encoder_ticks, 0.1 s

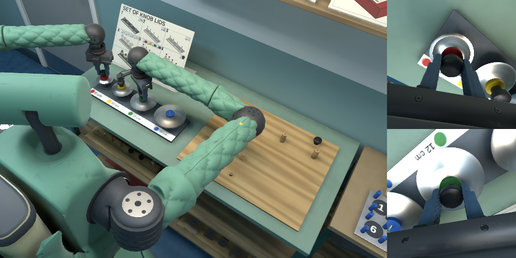R joints 81 9 -83 106 82 -97 -62, 599 209 92, 0 1 -100, 37 93 1, 32. L joints 96 79 -98 124 89 -87 68, 599 449 97, 0 0 -100, 40 -92 0, 32. Torso joints 596. Base. Camera -149 -532 1124, 54 34 -77, 57 -82 4
2969,2155,1102,3259,2983,943,1340,32,3135,2949,938,3455,3064,1054,2823,32,596,0,0,2048

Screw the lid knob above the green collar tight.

2954,2152,1116,3256,2975,924,1661,0,3126,2950,947,3458,3059,1054,2501,22,596,0,0,2048
